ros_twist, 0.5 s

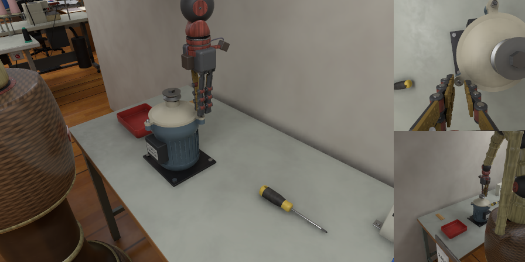R 581 -149 231, -1 0 -100, -15 99 0, 19. Base. Camera 278 -806 623, 33 76 -55, 90 -43 -5

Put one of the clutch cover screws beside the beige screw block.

twist: {linear: {x: -0.001, y: -0.001, z: -0.028}, angular: {x: 0.00, y: 0.00, z: 0.00}}
gripper: {position: 0.019}
cmd_vel: {linear: {x: 0.000, y: 0.000}, angular: {z: 0.000}}
